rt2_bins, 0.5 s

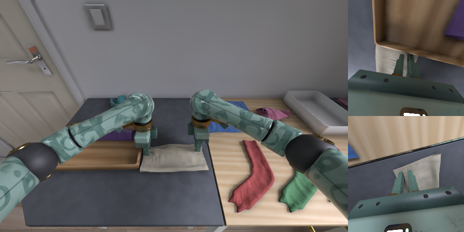R 536 -97 21, -13 0 -99, -99 -1 13, 13. L 519 106 20, -14 -1 -99, 99 0 -14, 13. Base. Head 0 42. Camera 193 0 501, 74 0 -67, 0 -100 0

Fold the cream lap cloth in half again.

0 132 128 127 128 114 128 225 132 128 127 128 115 126 224 128 128 128 128 128
